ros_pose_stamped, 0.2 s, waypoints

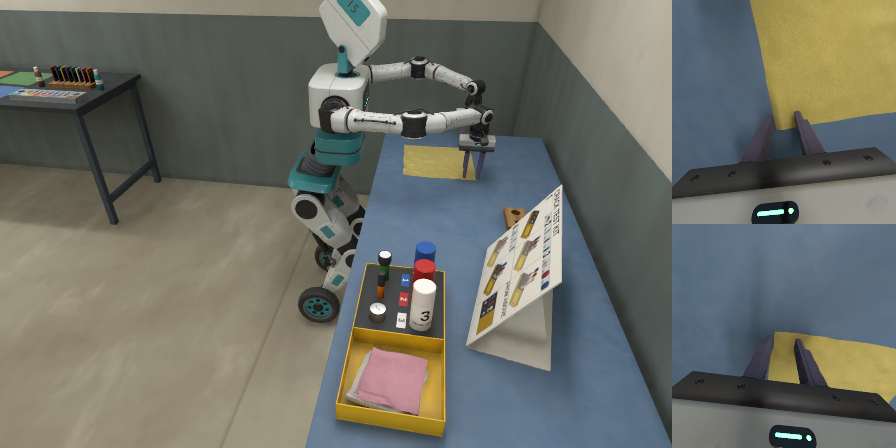R 584 -129 14, 1 9 -100, -100 -1 -1, 39. L 582 126 14, 0 -9 -100, -100 0 0, 39. Base. Camera 345 -1793 888, -15 81 -57, 98 17 -1
right_pose: {position: {x: 0.5843, y: -0.1287, z: 0.0143}, orientation: {x: -0.708, y: 0.704, z: 0.029, w: 0.033}}
right_gripper: {position: 0.0388}
left_pose: {position: {x: 0.5825, y: 0.1261, z: 0.0141}, orientation: {x: 0.707, y: -0.706, z: 0.031, w: 0.032}}
left_gripper: {position: 0.0387}
base: {forward: 0.0000, left: 0.0000, turn_left: 0.000}

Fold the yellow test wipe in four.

right_pose: {position: {x: 0.5794, y: -0.1289, z: 0.0113}, orientation: {x: -0.708, y: 0.705, z: 0.030, w: 0.029}}
right_gripper: {position: 0.0290}
left_pose: {position: {x: 0.5775, y: 0.1259, z: 0.0121}, orientation: {x: 0.707, y: -0.706, z: 0.031, w: 0.031}}
left_gripper: {position: 0.0230}
